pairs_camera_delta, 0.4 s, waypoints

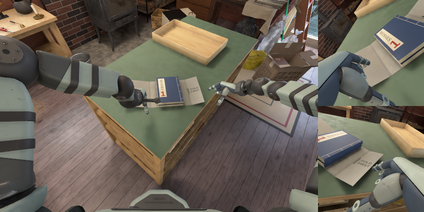R 270 -49 721, -53 60 60, -24 -79 57, 61, tips 13 -11 103, 13 89 104, 5 37 63, -8 34 56. L -59 -13 673, 22 54 81, 13 81 -57, 60, tips 13 10 103, 13 -88 104, 5 -37 63, -9 -33 55. Base. Head 0 54. Camera 1458, 0 -58 -81

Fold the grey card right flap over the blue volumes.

R: position x=-1 y=+7 z=+26 rotation rx=+0.1 ry=+0.0 rz=+0.0 grip=-1 thumb thumb_x=+0 thumb_y=+0 thumb_z=+0 index index_x=+0 index_y=+0 index_z=+0 middle middle_x=+0 middle_y=+0 middle_z=+1 ring ring_x=+0 ring_y=+0 ring_z=+0 | L: position x=+82 y=+10 z=+9 rotation rx=+0.4 ry=+4.4 rz=-0.5 grip=+1 thumb thumb_x=+0 thumb_y=+0 thumb_z=+0 index index_x=+0 index_y=-1 index_z=+0 middle middle_x=+0 middle_y=+0 middle_z=+1 ring ring_x=+0 ring_y=+0 ring_z=+1 | base forward=+0 left=+0 turn_left=+0.0
